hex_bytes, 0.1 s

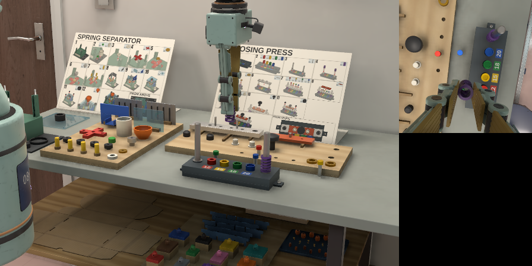R 82 395 1497, 2 100 1, -41 2 -91, 25. Base. Camera 579, 0 30 95, 100 0 0

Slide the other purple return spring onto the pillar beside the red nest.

73F89D7C8800800800E76800800800
